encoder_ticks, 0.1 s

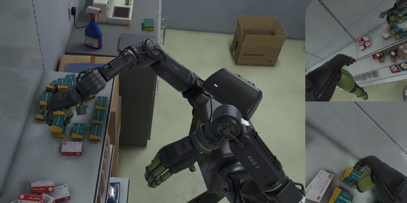R joints 133 12 -114 63 97 -77 62, 610 -90 1300, 9 -2 -100, 96 -26 9, 33, tips 15 26 124, 24 74 125, 6 74 125, -10 42 56, -22 42 51. L joints 0 138 55 82 125 -100 31, 328 275 1469, 0 0 -100, -100 0 0, 96, tips 15 12 123, 21 -106 124, 4 -106 125, -13 -107 122, -28 -104 102. Torso joints 459. Base. Camera 559 797 2302, -21 -67 -72, -97 22 8
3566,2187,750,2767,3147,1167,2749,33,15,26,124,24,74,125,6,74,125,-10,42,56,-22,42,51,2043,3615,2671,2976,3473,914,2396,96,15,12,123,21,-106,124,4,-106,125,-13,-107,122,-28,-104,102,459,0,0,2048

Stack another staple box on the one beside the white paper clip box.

3566,2209,752,2807,3140,1186,2776,18,16,35,122,23,70,125,6,70,124,-11,43,56,-22,42,51,2043,3616,2671,2976,3474,914,2396,96,15,12,123,21,-106,124,4,-106,125,-13,-107,122,-28,-104,102,459,0,0,2048
